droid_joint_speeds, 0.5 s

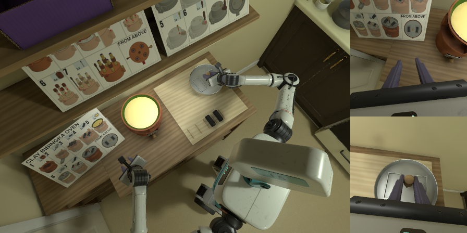R joints 25 76 -26 123 -137 78 64, 500 -439 127, 59 -27 -76, -41 -91 1, 27. L joints 88 57 -78 111 -111 82 54, 552 261 188, 50 -1 -87, 0 -100 1, 42. Torso joints 384. Base. Camera 293 207 1229, 18 -26 -95, -82 -57 0

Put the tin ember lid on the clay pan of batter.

[0.88, -0.68, -0.43, 0.16, -0.07, 0.96, 0.16, 1.00, 0.00, 0.00, 0.00, 0.00, 0.00, 0.00, 0.00, 0.67, -0.002, 0.000, 0.000, 0.000]
